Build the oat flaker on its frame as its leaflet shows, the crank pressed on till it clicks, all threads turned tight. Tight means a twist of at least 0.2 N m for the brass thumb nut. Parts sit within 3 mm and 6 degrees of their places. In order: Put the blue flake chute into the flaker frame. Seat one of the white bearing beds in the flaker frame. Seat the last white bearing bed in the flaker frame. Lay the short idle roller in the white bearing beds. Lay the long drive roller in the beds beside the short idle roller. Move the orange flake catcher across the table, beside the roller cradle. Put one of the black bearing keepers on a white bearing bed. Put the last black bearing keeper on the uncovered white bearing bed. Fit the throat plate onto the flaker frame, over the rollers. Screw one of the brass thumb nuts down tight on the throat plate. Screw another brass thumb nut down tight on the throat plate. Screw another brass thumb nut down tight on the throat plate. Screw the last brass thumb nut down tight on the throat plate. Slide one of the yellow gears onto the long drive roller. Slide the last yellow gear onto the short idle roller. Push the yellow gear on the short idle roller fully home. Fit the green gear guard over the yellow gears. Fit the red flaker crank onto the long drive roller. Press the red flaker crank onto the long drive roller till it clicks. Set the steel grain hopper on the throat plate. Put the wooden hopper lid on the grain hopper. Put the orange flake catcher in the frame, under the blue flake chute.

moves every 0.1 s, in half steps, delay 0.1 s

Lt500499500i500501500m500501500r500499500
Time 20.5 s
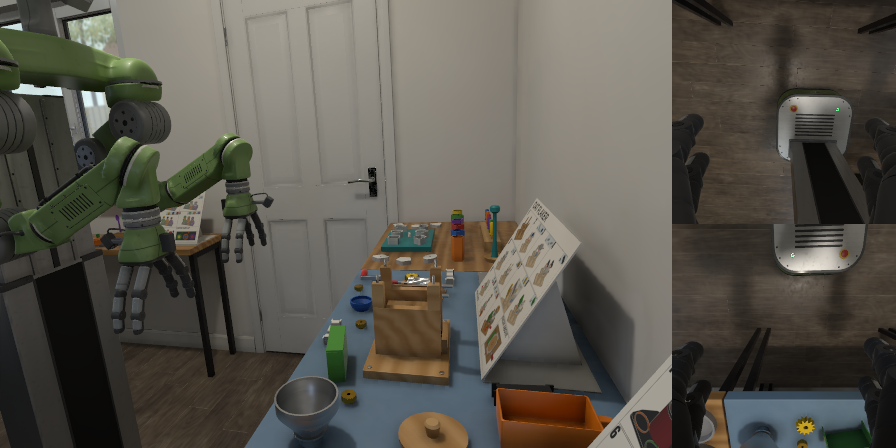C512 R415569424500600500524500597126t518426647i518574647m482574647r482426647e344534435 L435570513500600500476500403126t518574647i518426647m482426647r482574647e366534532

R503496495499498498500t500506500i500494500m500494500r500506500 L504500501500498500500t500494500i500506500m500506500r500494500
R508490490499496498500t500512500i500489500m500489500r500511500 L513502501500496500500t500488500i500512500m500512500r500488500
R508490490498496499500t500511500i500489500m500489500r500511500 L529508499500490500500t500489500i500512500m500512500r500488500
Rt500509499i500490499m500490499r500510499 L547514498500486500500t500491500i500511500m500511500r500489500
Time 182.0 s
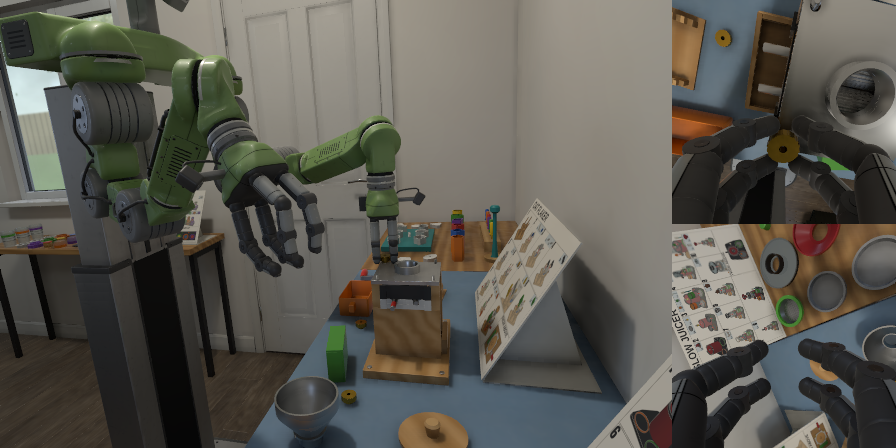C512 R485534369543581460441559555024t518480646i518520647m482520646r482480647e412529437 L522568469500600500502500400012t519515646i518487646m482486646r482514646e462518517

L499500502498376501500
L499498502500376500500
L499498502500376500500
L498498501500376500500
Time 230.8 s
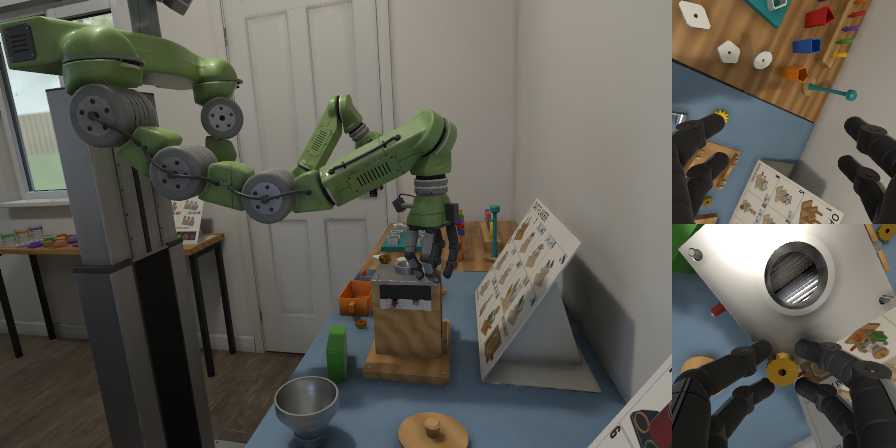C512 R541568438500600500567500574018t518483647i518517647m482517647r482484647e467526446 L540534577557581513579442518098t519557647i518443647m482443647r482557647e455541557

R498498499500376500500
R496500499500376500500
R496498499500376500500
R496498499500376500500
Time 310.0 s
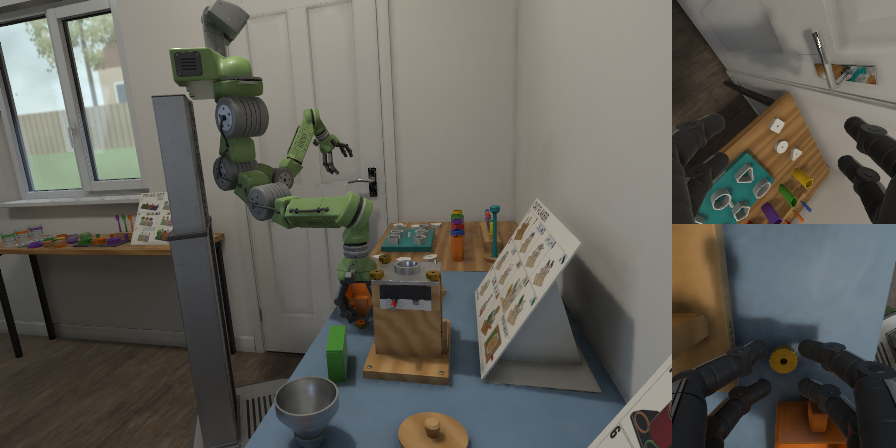C512 R506609483500600500403499524023t519480646i518519646m482519646r482481646e450543535 L502534728544581539560441554098t519557647i518443647m482443647r482557647e437542670

R498512501t500505500i500495500m500496500r500504500
Rt500505500i500495500m500496500r500504500
Rt500505500i500495500m500496500r500504500
Rt500505500i500495500m500496500r500504500
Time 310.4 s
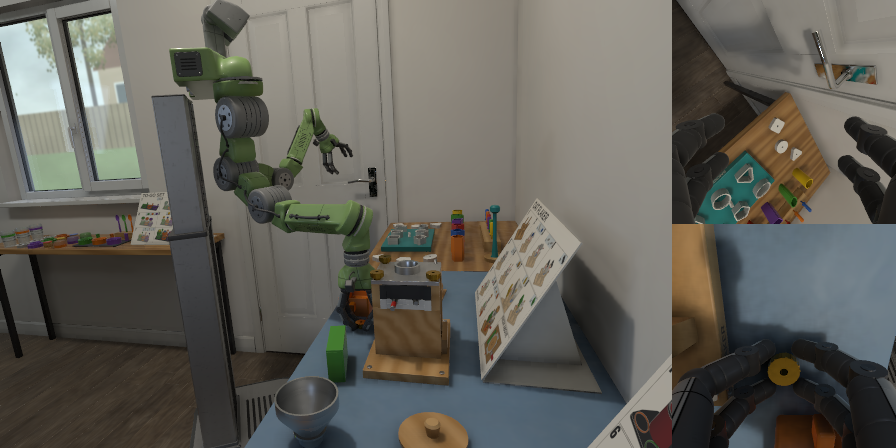C512 R506612483500600500403500524011t519487647i518514647m482515646r482485646e450545536 L502534728544581539560441554098t519557647i518443647m482443647r482557647e437542670

Rt500505500i500495500m500496500r500504500
Rt500505500i500495500m500496500r500504500
Rt499504500i500495500m500496500r500504500
Rm500496500r500505500
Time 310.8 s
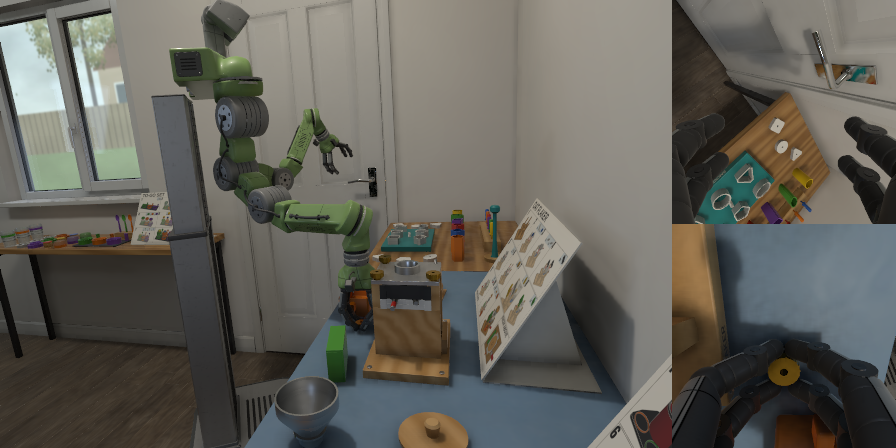C512 R506612483500600499403500524000t519493647i518508647m482510646r482490646e450545536 L502534728544581539560441554098t519557647i518443647m482443647r482557647e437542670

Rm500496500r500505500
Rt500503499i500495498m500498499r500503499
Rt500507497i500490495m500493496r500507496
Rt500505497i500492496m500495497r500505497
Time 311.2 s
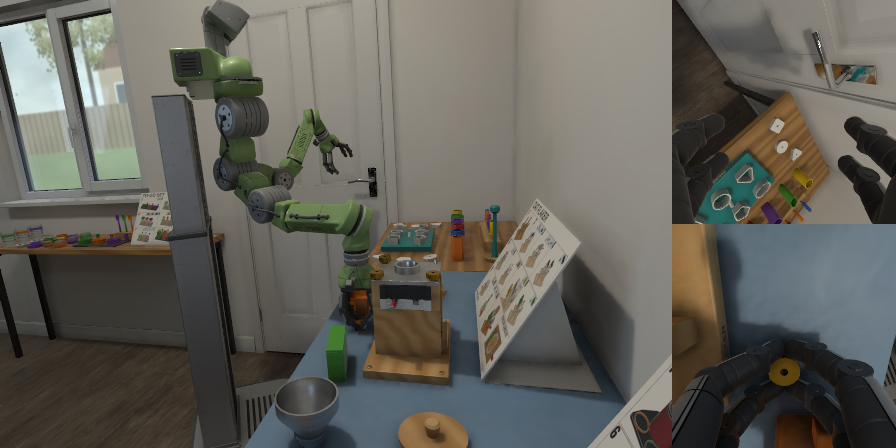C512 R506612483500600499403500524000t518494647i518507648m482508647r482493647e450545536 L502534728544581539560441554098t519557647i518443647m482443647r482557647e437542670

R498496499t500506498i500492497m500495498r500505498
R498480501i500492497
R498458499500498500500m500495498r500505498
R495426495501488496500
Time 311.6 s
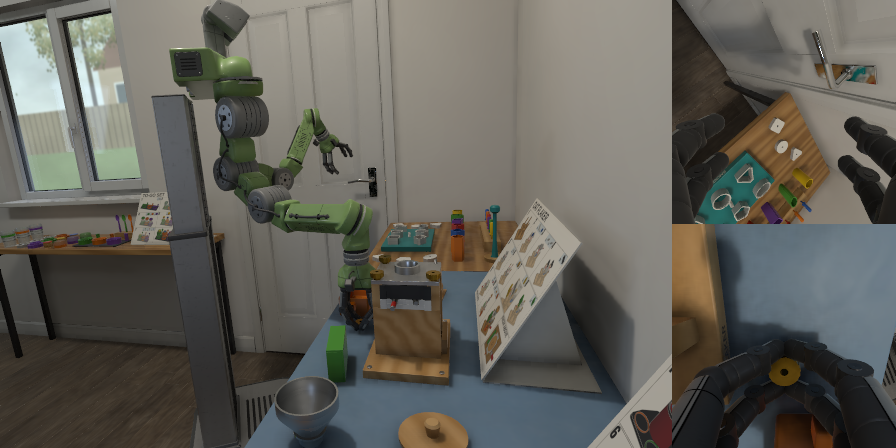C512 R506611483500600499403500524000t519495647i518507647m482507646r482493646e450544536 L502534728544581539560441554098t519557647i518443647m482443647r482557647e437542670

R488402487501474489500t500506497i500490496m500494498r500506497
R482382478499456482500t500507497m500493498r500507497e484470502
R478376471496442476500i500489495m500492497r500508497e484480496
R479376466494434477500e494486485
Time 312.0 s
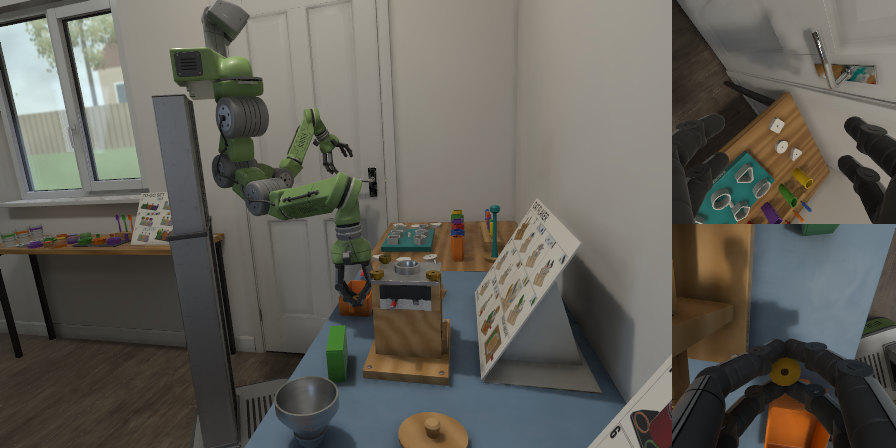C512 R505593481508600500401508507000t519495647i518507647m482507646r482494646e447539537 L502534728544581539560441554098t519557647i518443647m482443647r482557647e437542670

R485384465491432482500e507484471
R499398459488430493500e522470459
R515416457485430504500e539456451
R536434455485432512500
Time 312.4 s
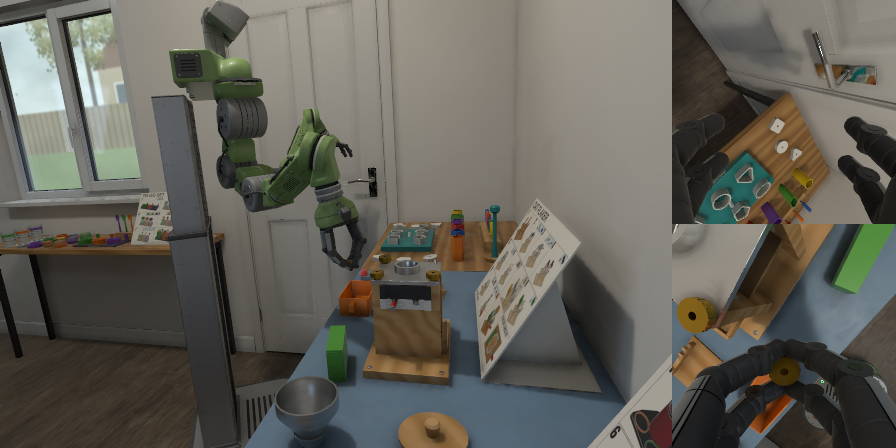C512 R502569474520598500410518460000t519495647i518507647m482506646r482494646e448535532 L502534728544581539560441554098t519557647i518443647m482443647r482557647e438542670

R556452460486438518500
R584472472490448517500
R608484480495454514500
R622494484499460511500
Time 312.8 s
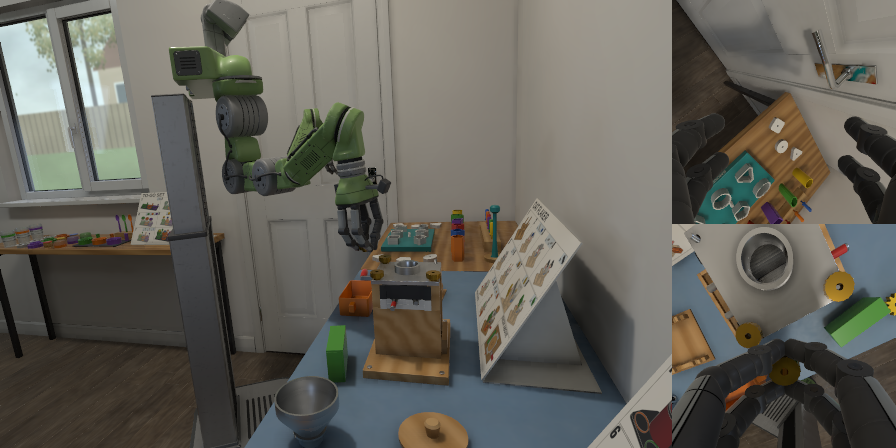C512 R514559466510600498435505424000t519495647i518507647m482506646r482494646e460523521 L502534728544581539560441554098t519557647i518443647m482443647r482557647e437542670

R627498487498464509500
R620506491500468506500
R604512495499472504500
R564520498498482501500
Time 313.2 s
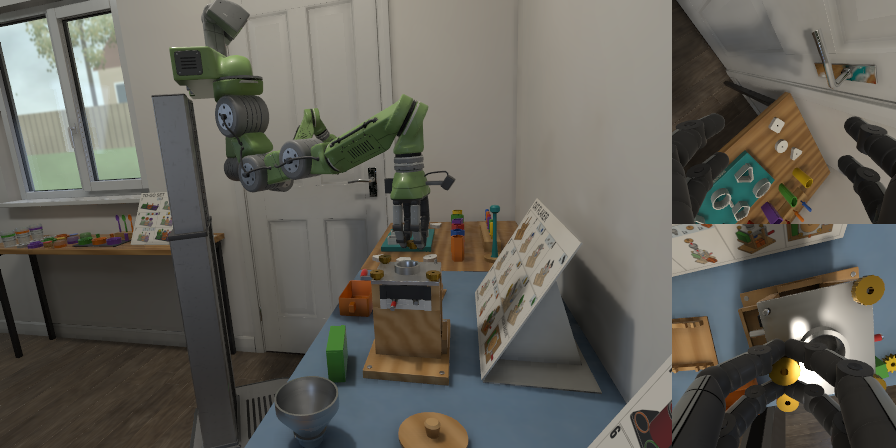C512 R539559463501600500458501409000t519495647i518507647m482506646r482494646e481513511 L502534728544581539560441554098t519557647i518443647m482443647r482557647e437542670

R525524500
R501518502
hold
hold
